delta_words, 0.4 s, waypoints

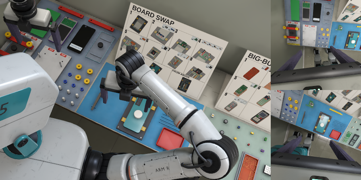R 30 900 377, 0 100 0, 98 0 -20, 128. L -274 864 578, 0 100 0, 98 0 -20, 128. Base. Camera 2031, 6 90 43, 100 -7 0

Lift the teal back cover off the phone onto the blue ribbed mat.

R right 63 down 1 near 1 tipaway 4 cw 26 tipleft 3 L up 1
